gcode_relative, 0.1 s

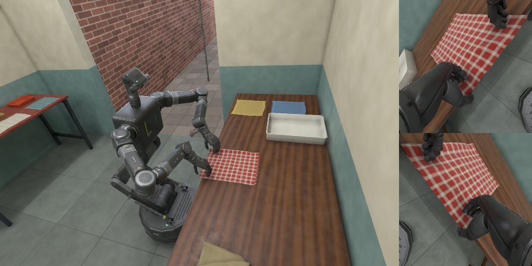R 421 -104 20, -11 -9 -99, 93 34 -13, 42, tips 15 18 124, 21 74 125, 4 76 125, -13 76 122, -27 78 109. L 421 107 20, -11 9 -99, -93 35 13, 42, tips 15 -18 124, 21 -75 126, 4 -76 125, -13 -76 122, -27 -78 109. Base. Camera 819 -955 986, -33 75 -58, 94 31 -13

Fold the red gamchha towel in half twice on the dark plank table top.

T1 G91 G1 X-0.6 Y0.0 Z4.6 A0.0 B0.0 C0.0 S42.2
T2 G91 G1 X-1.0 Y0.4 Z4.4 A0.0 B0.0 C0.0 S42.3
